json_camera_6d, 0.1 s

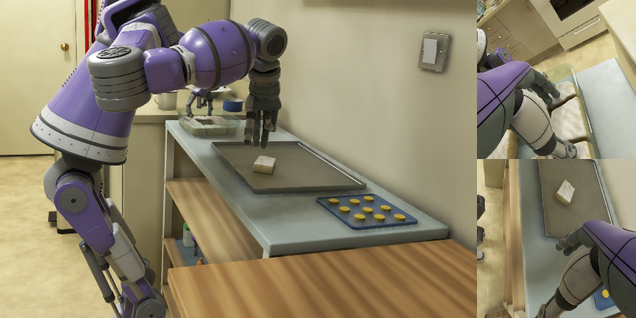R 34 -39 1049, -14 99 4, 25 0 97, 96, tips 15 -12 123, 23 106 124, 6 106 125, -10 40 66. L -150 -179 1901, -7 96 28, 82 -10 56, 70, tips 15 -4 124, 23 -90 125, 6 -88 125, -10 -40 64. Base. Camera 441, 7 -95 -29
{"right": {"position": [0.034, -0.039, 1.049], "rotation": [-0.957, -0.145, 0.250, 0.253, 0.001, 0.968], "gripper": 0.096, "thumb": [0.015, -0.012, 0.123], "index": [0.023, 0.106, 0.124], "middle": [0.006, 0.106, 0.125], "ring": [-0.010, 0.040, 0.066]}, "left": {"position": [-0.150, -0.179, 1.901], "rotation": [-0.563, -0.275, 0.779, 0.823, -0.104, 0.558], "gripper": 0.070, "thumb": [0.015, -0.004, 0.124], "index": [0.023, -0.090, 0.125], "middle": [0.006, -0.088, 0.125], "ring": [-0.010, -0.040, 0.064]}, "base": [0.000, 0.000, 0.000]}

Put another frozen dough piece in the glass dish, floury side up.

{"right": {"position": [0.034, -0.039, 1.049], "rotation": [-0.957, -0.145, 0.250, 0.253, 0.000, 0.967], "gripper": 0.096, "thumb": [0.015, -0.012, 0.123], "index": [0.023, 0.106, 0.124], "middle": [0.005, 0.106, 0.125], "ring": [-0.010, 0.040, 0.066]}, "left": {"position": [-0.140, -0.209, 1.886], "rotation": [-0.592, -0.271, 0.759, 0.803, -0.114, 0.585], "gripper": 0.069, "thumb": [0.015, -0.006, 0.124], "index": [0.023, -0.088, 0.125], "middle": [0.006, -0.089, 0.125], "ring": [-0.010, -0.041, 0.066]}, "base": [0.000, 0.000, 0.000]}
